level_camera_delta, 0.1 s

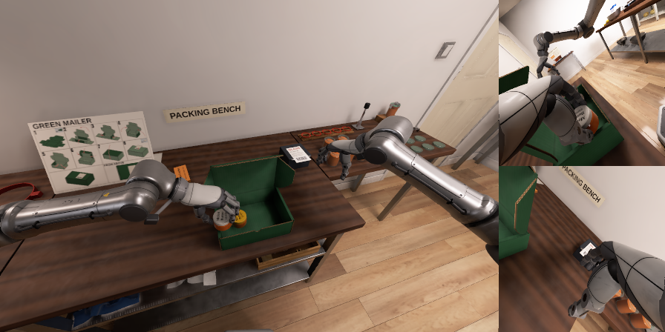R 304 453 499, 0 100 1, -51 -1 86, 85, tips 10 0 134, 25 101 136, 6 102 135, -12 102 132. L -82 475 298, 25 97 2, -96 25 -11, 50, tips 13 -14 134, 25 -78 136, 6 -84 135, -11 -79 131. Base. Camera 1387, 0 66 75, 100 0 0

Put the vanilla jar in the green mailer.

R500500500500500500499t500501500i500500500m500500500r500500500 L548501513501490499485t499487499i499507499m500503499r500501500 B500500500
